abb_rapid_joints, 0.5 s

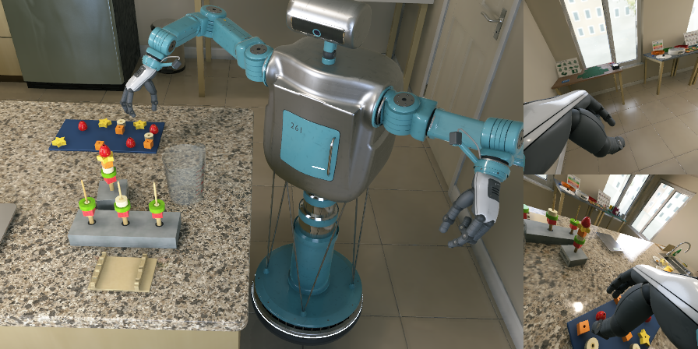R joints 87 116 -70 128 83 -61 41, 354 -483 153, 6 14 -99, 93 -36 1, 56, tips 15 11 125, 21 81 126, 4 82 125. L joints 84 95 -44 104 84 -78 63, 456 509 291, 34 -37 -87, -73 -68 0, 14, tips 15 -27 124, 15 -67 125, 7 -44 74. Torso joints 299. Base. Camera 1266 604 991, -65 -44 -62, -59 81 4
T_ROB_R: MoveAbsJ [86.7,115.6,-69.8,128.1,83.5,-60.6,41.3], vmax, fine, tool0;
T_ROB_R: g_MoveTo 55.5;
T_ROB_R: Set_thumb [14.6,11.1,124.8];
T_ROB_R: Set_index [21.3,81.4,125.8];
T_ROB_R: Set_middle [4.2,81.8,125.2];
T_ROB_L: MoveAbsJ [83.9,94.6,-44.0,103.9,84.0,-77.5,62.8], vmax, fine, tool0;
T_ROB_L: g_MoveTo 13.8;
T_ROB_L: Set_thumb [15.2,-26.6,124.2];
T_ROB_L: Set_index [15.4,-67.0,125.2];
T_ROB_L: Set_middle [6.5,-43.8,74.5];
Set_torso [299.0];
Set_base [0.0,0.0,0.0];

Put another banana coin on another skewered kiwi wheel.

T_ROB_R: MoveAbsJ [85.9,124.1,-89.7,129.0,72.8,-43.2,40.4], vmax, fine, tool0;
T_ROB_R: g_MoveTo 55.6;
T_ROB_R: Set_thumb [14.7,11.2,124.8];
T_ROB_R: Set_index [21.3,81.6,125.8];
T_ROB_R: Set_middle [4.2,81.5,125.2];
T_ROB_L: MoveAbsJ [83.9,94.5,-43.9,103.9,83.9,-77.6,62.8], vmax, fine, tool0;
T_ROB_L: g_MoveTo 14.4;
T_ROB_L: Set_thumb [15.0,-26.6,124.2];
T_ROB_L: Set_index [15.8,-66.1,125.2];
T_ROB_L: Set_middle [6.5,-43.9,74.0];
Set_base [0.1,0.0,0.0];
